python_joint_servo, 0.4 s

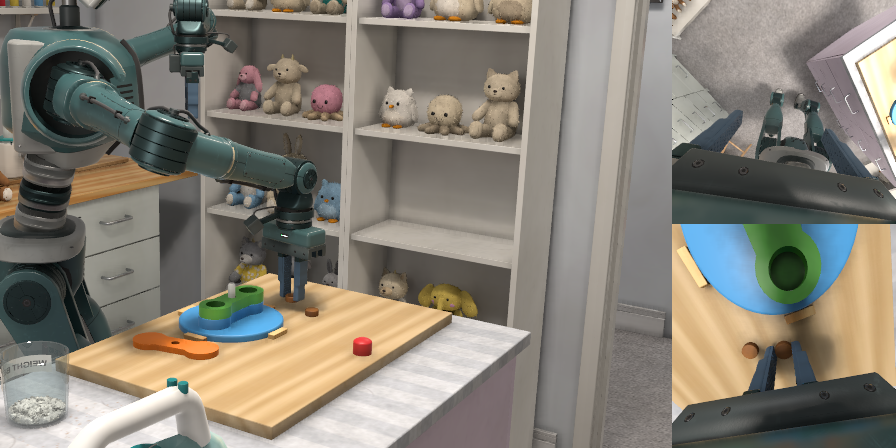R joints 76 65 -96 105 -101 74 3, 418 -325 51, 0 0 -100, -63 78 0, 22. L joints 107 40 -74 134 -62 100 -82, 263 118 316, 0 0 -100, 0 -100 0, 110. Torso joints 460. Base. Camera 166 -1948 585, 19 95 -24, 98 -19 3
right.servo_j([1.318, 1.138, -1.667, 1.840, -1.766, 1.293, 0.053])
right.gripper.move(0.022)
left.servo_j([1.863, 0.690, -1.284, 2.331, -1.074, 1.742, -1.423])
left.gripper.move(0.110)
torso.move(0.460)
base.move(0.000, 0.000, 0.000)

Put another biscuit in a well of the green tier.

right.servo_j([1.388, 1.320, -1.604, 2.035, -1.701, 1.414, 0.146])
right.gripper.move(0.020)
